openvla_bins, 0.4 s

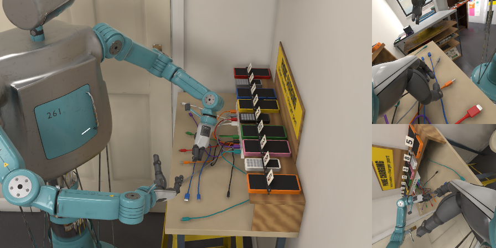R -54 136 1353, 8 -72 69, 58 60 55, 96, tips 15 -12 123, 21 106 124, 4 106 125. L 29 126 1669, -28 79 54, 2 -56 83, 7, tips 18 -31 106, 18 -62 108, 6 -44 74. Base. Camera 1072, 0 -83 -56

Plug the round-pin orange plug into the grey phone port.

128 128 128 128 128 128 255 128 128 128 128 128 128 128 128 128 120 148 146 128 120 123 19 128 128 128 128 128 128 128 128 128 128 128 128
